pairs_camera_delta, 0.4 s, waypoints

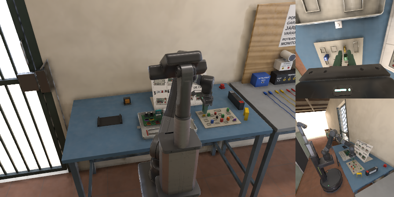R 384 84 1538, 4 85 53, -15 -52 84, 16. Base. Camera 1771, -3 -85 -53

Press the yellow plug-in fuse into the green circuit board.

position x=+0 y=+23 z=+14 rotation rx=-0.2 ry=-0.8 rz=-0.4 | base forward=+0 left=+0 turn_left=+0.0
